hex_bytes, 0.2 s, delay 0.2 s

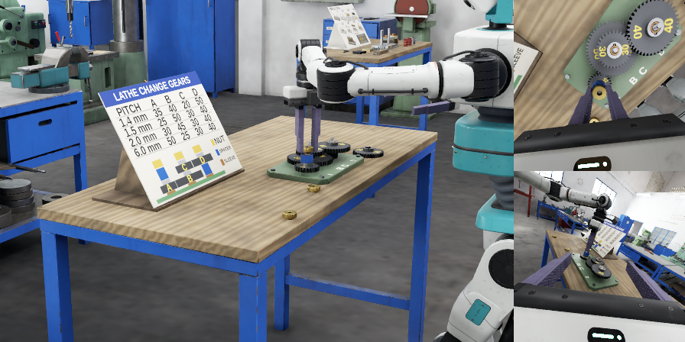R 422 405 2276, -90 7 -44, -44 -22 87, 128. L 138 498 2089, 0 100 0, 94 0 34, 31. Base. Camera 1441, 0 26 97, 100 0 0

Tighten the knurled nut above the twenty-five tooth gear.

8008008008008008000008007FA8017FC7FCCECD7F800800800
